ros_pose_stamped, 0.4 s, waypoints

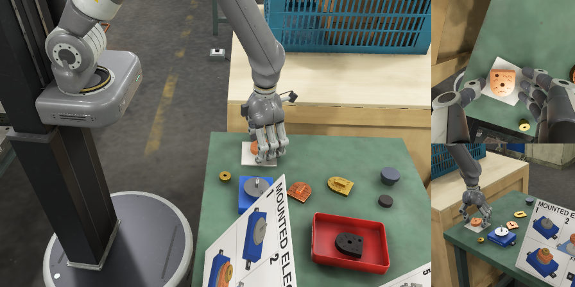R 537 21 849, 1 -3 -100, 49 -87 3, 72, tips 0 -49 176, 30 46 178, 0 47 178, -30 46 178. Base. Camera 535 -818 1586, -12 74 -66, 99 14 -2
pose: {position: {x: 0.5368, y: 0.0210, z: 0.8487}, orientation: {x: 0.968, y: 0.251, z: 0.003, w: 0.014}}
gripper: {position: 0.0721}
thumb: {thumb_x: 0.0000, thumb_y: -0.0487, thumb_z: 0.1760}
index: {index_x: 0.0303, index_y: 0.0462, index_z: 0.1778}
middle: {middle_x: 0.0000, middle_y: 0.0467, middle_z: 0.1783}
ring: {ring_x: -0.0303, ring_y: 0.0459, ring_z: 0.1781}
base: {forward: 0.0000, left: 0.0000, turn_left: 0.000}

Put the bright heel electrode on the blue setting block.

pose: {position: {x: 0.5369, y: 0.0208, z: 0.8486}, orientation: {x: 0.968, y: 0.251, z: 0.003, w: 0.014}}
gripper: {position: 0.0485}
thumb: {thumb_x: 0.0000, thumb_y: -0.0382, thumb_z: 0.1761}
index: {index_x: 0.0303, index_y: 0.0363, index_z: 0.1779}
middle: {middle_x: 0.0000, middle_y: 0.0370, middle_z: 0.1785}
ring: {ring_x: -0.0303, ring_y: 0.0361, ring_z: 0.1782}
base: {forward: 0.0006, left: 0.0000, turn_left: 0.000}
